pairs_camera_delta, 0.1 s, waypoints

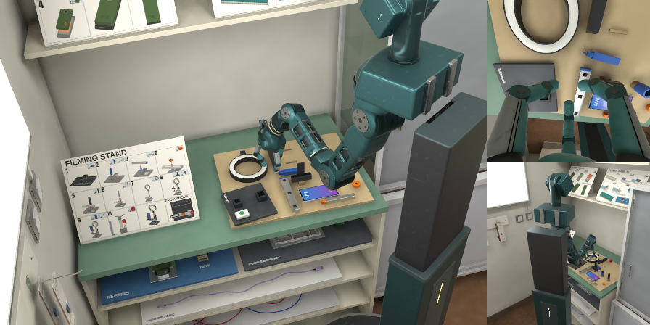R 103 4 1952, 5 74 67, 98 8 -17, 37, tips 0 -27 153, 23 13 152, -23 13 152. Base. Camera 1375, -7 -77 -64

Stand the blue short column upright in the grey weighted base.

position x=+49 y=-56 z=+38 rotation rx=-0.3 ry=+12.9 rz=+3.5 grip=+1 thumb thumb_x=+0 thumb_y=+0 thumb_z=+0 index index_x=+1 index_y=+0 index_z=+0 middle middle_x=+0 middle_y=+1 middle_z=+0 | base forward=+0 left=+0 turn_left=+0.0
